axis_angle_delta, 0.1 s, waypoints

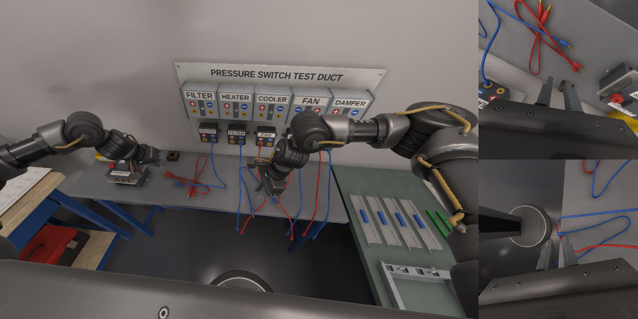R 425 -32 1018, -8 34 -94, 96 27 2, 17. L 526 385 1008, 41 -16 -90, -15 96 -23, 22. Base. Head 6 49. Camera 128 8 1531, 66 7 -75, 10 -100 0

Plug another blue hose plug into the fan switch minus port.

right position: -0.8 0.9 -2.1; rotation: -0.12 -0.01 0.99 34.3
left position: 1.1 1.9 -2.9; rotation: 0.58 0.00 -0.82 47.3
base: 0.0 0.0 0.0
head: -0.5 -0.3
